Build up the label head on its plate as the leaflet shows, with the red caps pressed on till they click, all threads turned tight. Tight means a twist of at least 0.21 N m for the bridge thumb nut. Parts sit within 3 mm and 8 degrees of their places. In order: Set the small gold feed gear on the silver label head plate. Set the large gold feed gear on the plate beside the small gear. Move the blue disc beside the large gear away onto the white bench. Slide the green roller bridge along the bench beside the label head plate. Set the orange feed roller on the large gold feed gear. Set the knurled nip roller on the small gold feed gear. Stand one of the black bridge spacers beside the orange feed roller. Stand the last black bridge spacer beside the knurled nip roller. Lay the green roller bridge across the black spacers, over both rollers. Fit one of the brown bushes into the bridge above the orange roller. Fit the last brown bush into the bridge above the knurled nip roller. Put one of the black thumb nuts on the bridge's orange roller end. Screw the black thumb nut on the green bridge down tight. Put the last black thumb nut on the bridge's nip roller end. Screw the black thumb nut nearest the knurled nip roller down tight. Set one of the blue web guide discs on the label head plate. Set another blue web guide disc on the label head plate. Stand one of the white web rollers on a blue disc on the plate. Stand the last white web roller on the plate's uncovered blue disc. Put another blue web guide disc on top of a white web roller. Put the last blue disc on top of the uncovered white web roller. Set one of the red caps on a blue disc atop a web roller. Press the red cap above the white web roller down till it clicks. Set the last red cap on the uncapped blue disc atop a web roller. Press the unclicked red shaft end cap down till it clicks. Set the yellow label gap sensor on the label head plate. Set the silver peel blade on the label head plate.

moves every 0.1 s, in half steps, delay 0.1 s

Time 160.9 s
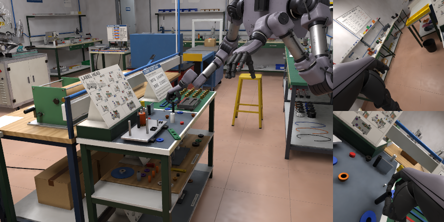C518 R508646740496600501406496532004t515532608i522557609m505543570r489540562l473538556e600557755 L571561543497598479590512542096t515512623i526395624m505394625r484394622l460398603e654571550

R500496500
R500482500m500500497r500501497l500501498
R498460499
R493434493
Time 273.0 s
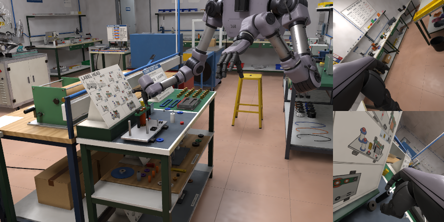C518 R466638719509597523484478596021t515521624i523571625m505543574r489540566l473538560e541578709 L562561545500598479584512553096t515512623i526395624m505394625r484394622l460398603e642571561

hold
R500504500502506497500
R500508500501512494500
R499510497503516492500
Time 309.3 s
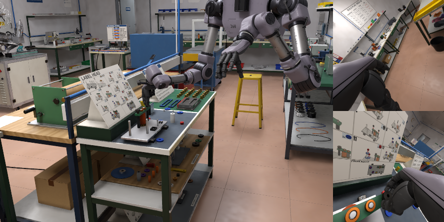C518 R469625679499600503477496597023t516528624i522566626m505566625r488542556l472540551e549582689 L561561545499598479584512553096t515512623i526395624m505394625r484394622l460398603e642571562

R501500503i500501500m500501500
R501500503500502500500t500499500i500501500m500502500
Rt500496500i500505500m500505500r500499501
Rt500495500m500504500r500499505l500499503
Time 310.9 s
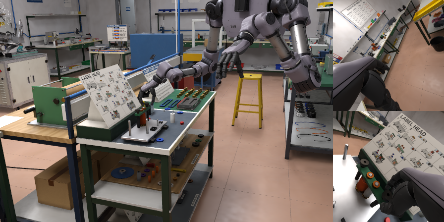C518 R470626679496600501402497482034t515523624i523571626m505572625r489540566l473538559e564577730 L562561545500598479584512553096t515512623i526395624m505394625r484394622l460398603e642571561

R499496502497392498500
R499496502497396498500
R499498502498398499500
R499498502498396499500
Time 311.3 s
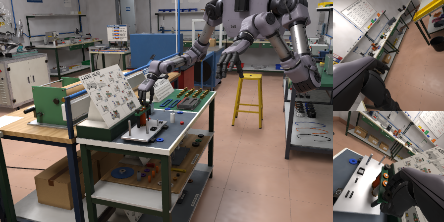C518 R470626680498600498444497417034t515523624i523571626m505572625r489540566l473538559e547561749 L561561545499598479584512553096t515512623i526395624m505394625r484394622l460398603e642571561

R497496501498388499500
R497496498497384498500t500502500i500497500m500498500
R498496496498380496500t500505500i499494500m500495500
R499496494499388497500i499494500
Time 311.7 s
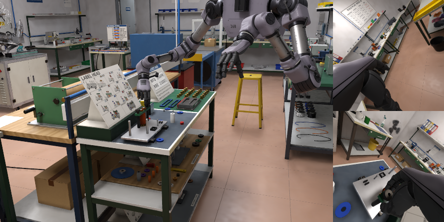C518 R470626680500600497520497402034t515523624i523571626m505572625r489540566l473538559e531559743 L562561545499598479584512553096t515512623i526395624m505394625r484394622l460398603e642571562

R499496497499424497500t499504500m500495500
R501498498t500502499i500497499m500499499
Rt500511497i499493498m500496498r500501498l500500499
Rt502516495i499491497m500493497r500500497l500500497
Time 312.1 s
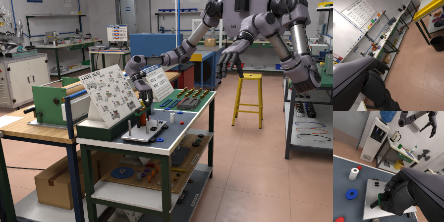C518 R470625680502600497567496426024t515527624i522566626m505567625r489540566l473538559e523564726 L561561545500598479584512553096t515512623i526395624m505394625r484394622l460398603e642571562

R500500500500508500500t501514497
R500500500500546500500m500493498r500500497
R500500500502590501500r500500497l500500498
R502500501502614501500t502513496l500500498
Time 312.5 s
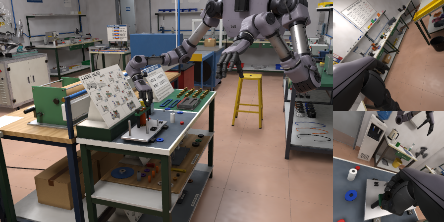C518 R470626680502600497562496422021t515529624i522564625m505566624r489540564l473538557e525563730 L562561545499598479584512553096t515512623i526395624m505394625r484394622l460398603e642571561

R502500501499618502500r500500497l500500498
R500502500499614502500l500501498
R500500500497610501500t501511497r500501497l500501498
R500500500498604503500
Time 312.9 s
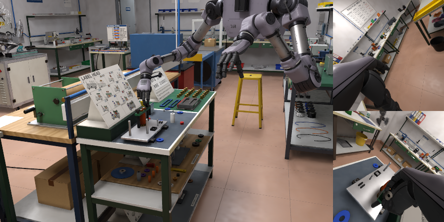C518 R470626680500600498478498402021t516530624i522565625m505567625r489540559l473538554e538557749 L562561545499598479584512553096t515512623i526395624m505394625r484394622l460398603e642571561

R500500500500602504500r500501498l500501498
R500500500501604503500
R497500501502612501500
R497500501502620501500r500501499l500501499
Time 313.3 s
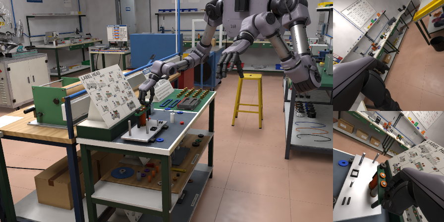C518 R470626679498600498418497443021t515530624i522565625m505567625r488541557l472540552e556568743 L562561545500598479584512553096t515512623i526395624m505394625r484394622l460398603e642571561

R499500502502620501500
R499500502503620502500t501511497r500501499
R499500502503618502500r500501499
R498500503502616501500t500510497
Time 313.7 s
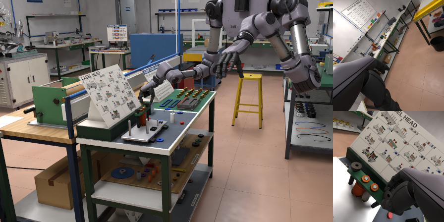C518 R470626679497600500403497526021t516530624i522565625m505566625r488542556l472541551e565582715 L562561544500598479584512553096t515512623i526395624m505394625r484394622l460398603e642571562

R498500503503618499500m500494498
R500500504503620499500t500506499i500496499m500497499
R501500503501620498500t500501500i500501500m500501500
R502500504501598498500t501500500
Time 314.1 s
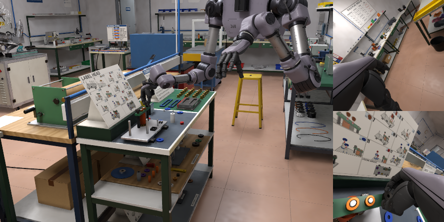C518 R469626679498600503455496589021t516529624i522564625m505566625r488543555l472541551e554583693 L561561545499598479584512553096t515512623i526395624m505394625r484394622l460398603e642571562

R502498504503552499500i500501500m500501500
Rt501500500i500501500m500501500
Rt500500499i500501500m500502500
R497500501t500498499i500504500m500504500
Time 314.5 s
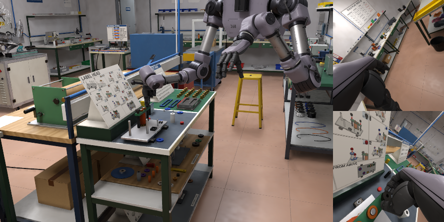C518 R470626679499600504499496600025t516527624i522567625m505567625r488543555l472541551e544580687 L562561545500598479584512553096t515512623i526395624m505394625r484394622l460398603e642571562

Rt500497499m500503500
hold
R500500500498478499500t500498500r500499502l500499502
R501500498498434499500t499499501i500501500r500499505l501498505
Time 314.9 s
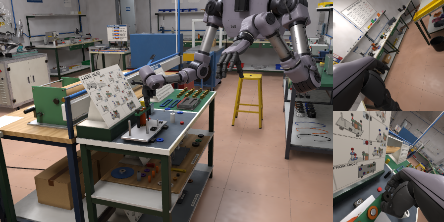C518 R469626679500600504498496600032t516524623i523570625m505570625r488543555l472541551e544580687 L562561545500598479584512553096t515512623i526395624m505394625r484394622l460398603e642571561

R504502500500398500500t499499501m500501500r500499506l501497505
R506502501500384500500r500499505l500498505
R504500500500382500500r500499505l500499504
R502498501499382502500r500499504
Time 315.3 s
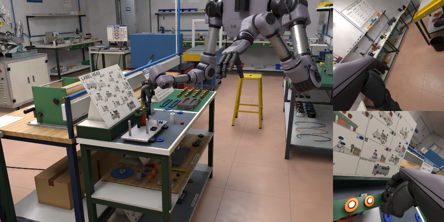C518 R470626679499600503440497580034t515523624i523571625m505571625r488542561l473538556e557583697 L562561545500598479584512553096t515512623i526395624m505394625r484394622l460398603e642571561

R503500502499380502500r500499503l500500502
R502500504499382502500
R502498501497378501500
R500498500497380501500r500500501
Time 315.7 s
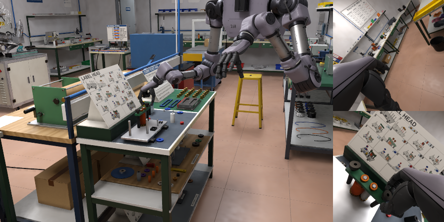C518 R470626679497600502402497518034t515522624i523571625m505571625r489540565l473537559e565580721 L562561545500598479584512553096t515512623i526395624m505394625r484394622l460398603e642571561

R501498503497382501500
R501498503498392499500
R499498502498394499500
R497500501498398496500
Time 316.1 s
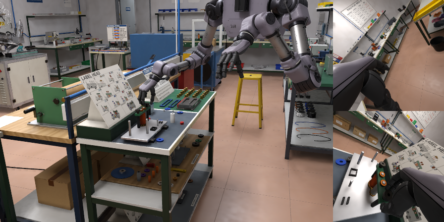C518 R471626680497600499428497431034t515522624i523571625m505571625r489540566l473537559e553566746 L562561545499598479584512553096t515512623i526395624m505394625r484394622l460398603e642571561

R496498502498396496500
R496496502498392499500
R498496499498386499500t500501500
R499496497498380496500t500505500i500496500m500496500
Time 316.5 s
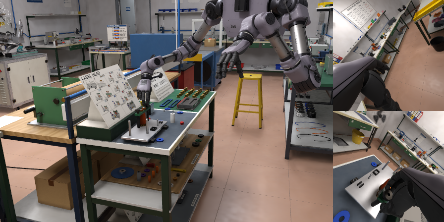C518 R470626680499600498493498400034t515522624i523571625m505571625r489540566l473537559e535557748 L561561545499598479584512553096t515512623i526395624m505394625r484394622l460398603e642571562

R499496497498384496500
R499496497498418496500t500505500i500496500m500496500
R499496497499462497500t500501500i500499500m500499500
R502500501t501511498i500495499m500495499r500500498l500500499
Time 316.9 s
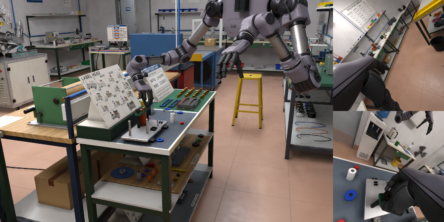C518 R470626680502600496564496423026t515527624i522567625m505568625r489540566l473537559e523563728 L561561544499598479584512553096t515512623i526395624m505394625r484394622l460398603e642571562

R502500501t502521493i499490497m500490496r500500497l500500497
R500500500501502498500t502525491i499488496m500488495
R500500500503538499500t502521492i499491497m500490496r500500497
R503500499502584501500t502520494i499491498r500500497l500500498
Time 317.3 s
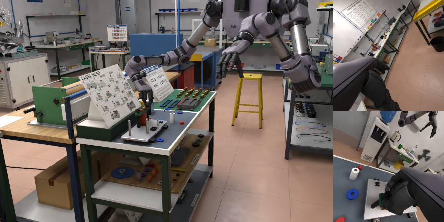C518 R470626680503600497566496425020t515531624i522565625m505566625r489540564l473538557e523564726 L562561545500598479584512553096t515512623i526395624m505394625r484394622l460398603e642571562

R503500499499612502500t501518494m500490497l500500498
R502500501499616502500t501517495i499491498m500490497r500500497l500500498
R500502500499616502500t501515496i499492498m500492498l500500498
R501502498499610502500t501512496i499493498r500501497l500501498
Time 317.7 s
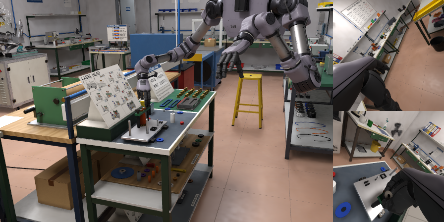C518 R470626680500600498503498400020t515531624i522565625m505567625r489540560l473537555e533558746 L562561545499598479584512553096t515512623i526395624m505394625r484394622l460398603e642571561

R501500498499604502500t501511497i500494499m500493498r500501497l500501498
R500500500499602502500t501510497m500494498l500501498
R498502499501606503500t501509498i500495499r500501498
R498502499501612503500t501507498m500495498l500501499
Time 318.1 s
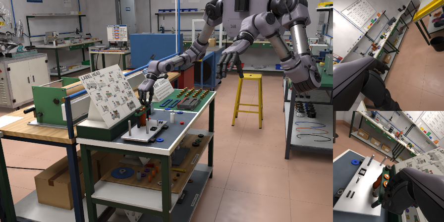C518 R471626679499600497433497426021t515530624i522566625m505567625r488541557l473538552e550564748 L562561545500598479584512553096t515512623i526395624m505394625r484394622l460398603e642571561

R497502501501618503500t500507498i500496498r500502499
R499502502503618502500t500507498i500496499l500501499
R499500502504620500500l500501499
R499500502503618499500t500510497i500495499m500495499
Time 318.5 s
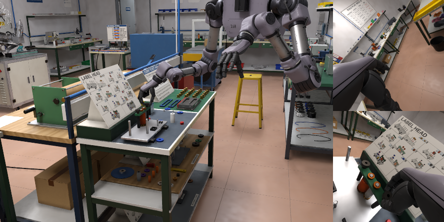C518 R470626679496600499400496499022t516530624i522566625m505566625r488543555l472539551e565579725 L562561545500598479584512553096t515512623i526395624m505394625r484394622l460398603e642571562

R498500503503620499500i500494498
R498500503503620499500t499508498i500495499
R498500503503618499500t499505499i500497499m500497499
R500500504503618499500t500502500i500500501m500500499
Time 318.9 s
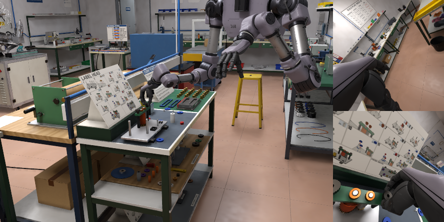C518 R469626679497600502434497575022t516529624i522565625m505566625r488543555l472540550e559584699 L561561544499598479584512553096t515512623i526395624m505394625r484394622l460398603e642571562

R501500503503604499500t500501500i500501500m500501500
R501500503501562498500t501500500i500502500m500502500
R501500503501522498500
Rt501500499i500502500m500502500
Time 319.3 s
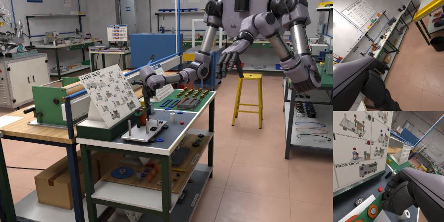C518 R469626679500600504497496600025t515528625i522567625m505567625r488543555l472540550e544580687 L561561545499598479584512553096t515512623i526395624m505394625r484394622l460398603e642571562

Rt500498499i500504500m500504500
Rt500497499m500503500
R499500502500482500500
R500500500499438502500t500498500r500499501l500500501
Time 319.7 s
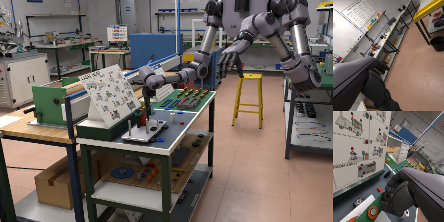C518 R470626679500600504499496600029t516526624i522570625m505570625r488543555l472540550e544580686 L562561545499598479584512553096t515512623i526395624m505394625r484394622l460398603e642571561

R503502499498400499500r500498505l500499504
R507502500500384500500t499499500r500497506l500499505
R503500499499380502500r500497507
R502500501499380502500r500499505l500499504
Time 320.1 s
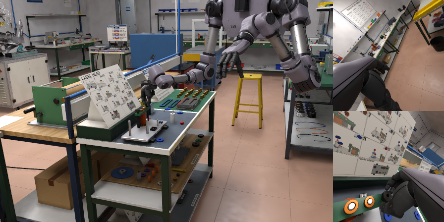C518 R470626679499600503443496582033t516523624i523571625m505571625r488541560l473539554e557583696 L562561545500598479584512553096t515512623i526395624m505394625r484394622l460398603e642571561

R501498503499382502500t500499500r500500504l500499504
R503498502499380502500l500499503
R503498502497380501500l500499502
R502498501498382499500r500500501
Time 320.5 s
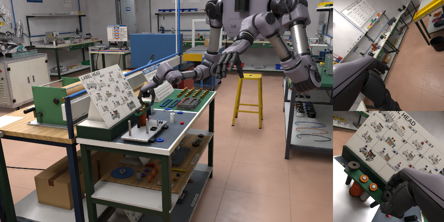C518 R470626679496600501400496509034t515522624i523571625m505571625r489540565l473538559e565580720 L562561545500598479584512553096t515512623i526395624m505394625r484394622l460398603e642571561

R499498502498382499500
R499498502497388501500
R499498502496392500500
R499498502497396498500
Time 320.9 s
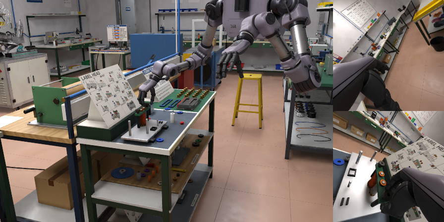C518 R470626680497600499426497433034t515522624i523571625m505571625r489540566l473537559e554567745 L562561545499598479584512553096t515512623i526395624m505394625r484394622l460398603e642571561

R497498501499398497500
R497496501499392497500
R498496499497386498500
R497496498497380498500t500503500i500496500m500497500
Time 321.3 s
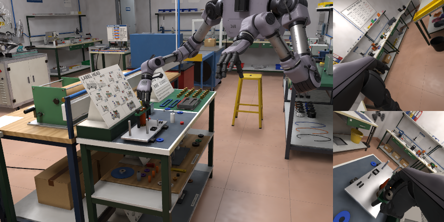C518 R470627680499600498481498402034t515522624i523571625m505571625r489540566l473537559e536558748 L561561545499598479584512553096t515512623i526395624m505394625r484394622l460398603e642571562

R498496496499382497500m500496500
R500496496499412497500t500503501i500495500m500501500
R501496498499460497500t499502501i500496500m500502500
Rt499503500
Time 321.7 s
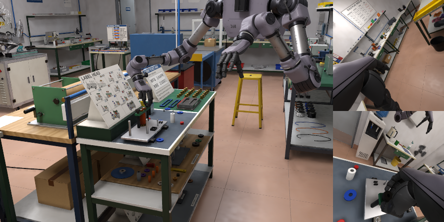C518 R470626679501600497563497423028t516525624i522567625m505569625r489540566l473537559e524564728 L561561544499598479584512553096t515512623i526395624m505394625r484394622l460398603e642571562

Rt500501500i500499500m500499500
Rt501509498i500495499m500495499r500500499l500500499
Rt502519494i499490497m500490497r500500497l500500497
R500500500500530500500t503528489i499486495m500487495
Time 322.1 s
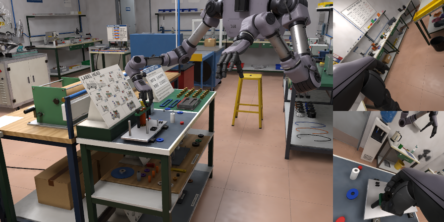C518 R470626680502600497567496426025t515528624i522565625m505570625r489540566l473537559e523564726 L562561545500598479584512553096t515512623i526395624m505394625r484394622l460398603e642571562

R500500500500576500500t502517494i499490496m500493497r500500497
R502500501500608500500t501513496i499492497m500495498r500500497l500500498
R501500498500618500500t501511497l500500498
R501500498499616502500t501513496i499490497m500493498r500500497l500500498
